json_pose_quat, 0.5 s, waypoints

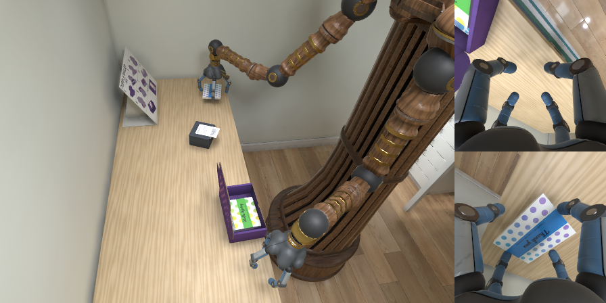R 585 -663 57, 2 -1 -100, 98 -18 2, 136, tips 0 -78 178, 80 1 179, 0 78 178, -81 1 178. L 539 479 128, 31 0 -95, -95 4 -31, 82, tips 0 51 179, 50 0 179, 0 -51 179, -50 0 179. Base. Camera 787 828 1107, -14 -67 -73, -99 16 5
{"right": {"position": [0.585, -0.663, 0.057], "rotation": [0.009, 0.768, 0.640, 0.006], "gripper": 0.136, "thumb": [0.000, -0.078, 0.178], "index": [0.080, 0.001, 0.179], "middle": [0.000, 0.078, 0.178], "ring": [-0.081, 0.001, 0.178]}, "left": {"position": [0.539, 0.479, 0.128], "rotation": [0.114, -0.685, 0.711, -0.108], "gripper": 0.082, "thumb": [0.000, 0.051, 0.179], "index": [0.050, 0.000, 0.179], "middle": [0.000, -0.051, 0.179], "ring": [-0.050, 0.000, 0.179]}, "base": [0.000, 0.000, 0.000]}

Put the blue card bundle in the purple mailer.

{"right": {"position": [0.578, -0.553, 0.076], "rotation": [0.047, 0.742, 0.667, 0.044], "gripper": 0.135, "index": [0.066, -0.001, 0.179], "ring": [-0.065, 0.000, 0.179]}, "left": {"position": [0.539, 0.480, 0.127], "rotation": [0.113, -0.685, 0.711, -0.109], "thumb": [0.000, 0.050, 0.179], "index": [0.051, 0.000, 0.179], "ring": [-0.051, 0.000, 0.179]}}
